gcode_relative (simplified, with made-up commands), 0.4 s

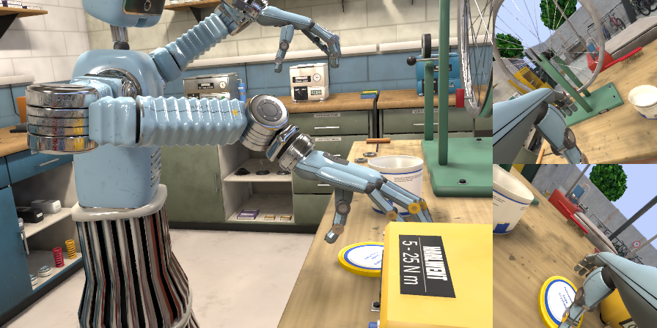R 510 -480 41, -3 -6 -100, 95 -31 -1, 108, tips 16 29 126, 26 168 122, 7 171 125, -12 169 119, -28 152 106. L 492 -48 300, 0 0 -100, -100 0 0, 108, tips 16 -23 126, 25 -155 127, 6 -155 127, -11 -156 122, -28 -156 103. Camera 321 -1152 331, 1 97 -23, 100 -3 -9

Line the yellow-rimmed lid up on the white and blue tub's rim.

T1 G91 G1 X-1.7 Y0.6 Z-22.4
